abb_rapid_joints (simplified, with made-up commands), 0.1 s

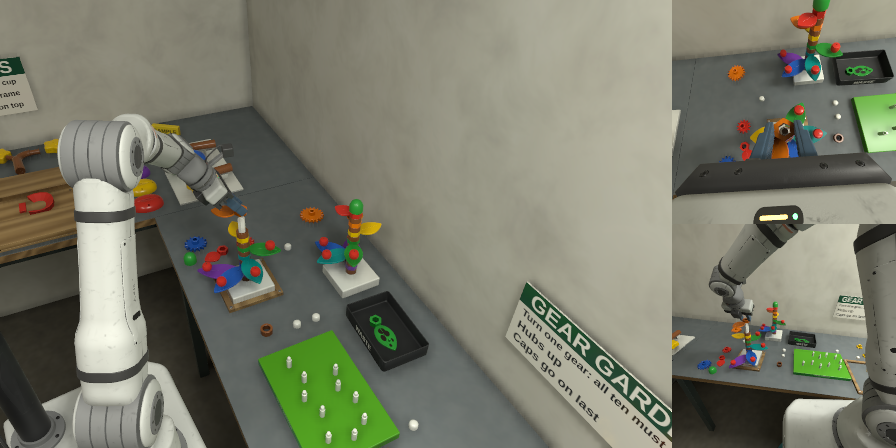R joints -57 21 105 -47 46 -85, 462 409 275, 59 -6 -81, -11 -99 0, 28. Torso joints 516. Base. Camera 65 -543 1037, 46 63 -62, 83 -56 4
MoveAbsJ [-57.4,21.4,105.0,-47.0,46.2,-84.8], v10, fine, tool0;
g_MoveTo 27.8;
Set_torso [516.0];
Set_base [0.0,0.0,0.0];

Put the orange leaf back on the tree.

MoveAbsJ [-57.4,22.7,106.0,-48.7,44.7,-82.4], v100, fine, tool0;
g_MoveTo 0.0;
Set_base [0.2,0.0,0.0];
